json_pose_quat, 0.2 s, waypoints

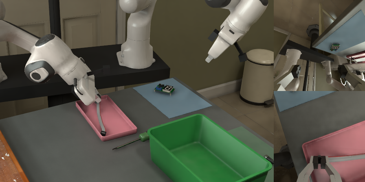R 593 15 33, 14 60 -79, 97 -23 0, 5. L 596 460 151, -34 -36 -87, 72 -69 0, 80. Camera 1922 -332 799, -83 31 -47, 33 94 3
{"right": {"position": [0.593, 0.015, 0.033], "rotation": [0.201, -0.743, -0.586, -0.255], "gripper": 0.005}, "left": {"position": [0.596, 0.460, 0.151], "rotation": [0.103, 0.889, 0.379, -0.237], "gripper": 0.080}}

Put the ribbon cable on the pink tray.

{"right": {"position": [0.593, 0.014, 0.033], "gripper": 0.000}, "left": {"rotation": [0.103, 0.888, 0.379, -0.237]}}
